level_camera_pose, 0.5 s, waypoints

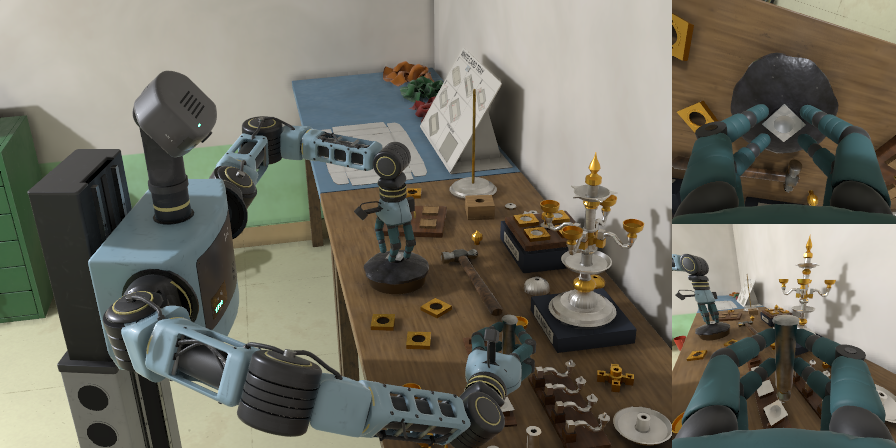R 234 782 1106, 40 2 92, 92 -3 -40, 14, tips 19 -14 131, 19 17 130, -19 16 130, -19 -15 130. L 79 887 1623, 0 100 0, -35 0 94, 32, tips 18 24 131, 19 -24 131, -19 -24 131, -19 24 131. Base. Camera 967, -3 45 89, 100 6 0
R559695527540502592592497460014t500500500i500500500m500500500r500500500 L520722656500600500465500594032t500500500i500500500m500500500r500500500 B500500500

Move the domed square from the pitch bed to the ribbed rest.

R558695527540501592592497460000t500528484i499458469m499457468r499542467 L520722656500600500465500594026t500497500i500504501m500503500r500496500
